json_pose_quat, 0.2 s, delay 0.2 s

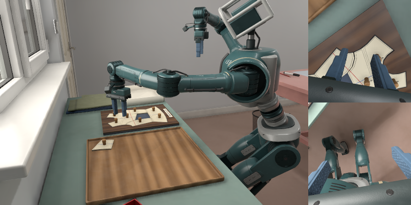R 281 -179 294, 0 0 -100, 0 -100 0, 110. L 590 244 80, 0 0 -100, 95 -30 0, 42. Base. Camera 90 1295 495, 29 -91 -31, -96 -29 -5
{"right": {"position": [0.281, -0.179, 0.294], "rotation": [0.001, -1.000, 0.000, 0.000], "gripper": 0.110}, "left": {"position": [0.590, 0.244, 0.080], "rotation": [0.003, 0.805, 0.593, 0.001], "gripper": 0.042}, "base": [0.000, 0.000, 0.000]}

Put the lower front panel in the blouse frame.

{"right": {"position": [0.281, -0.178, 0.294]}, "left": {"position": [0.588, 0.352, 0.078]}}
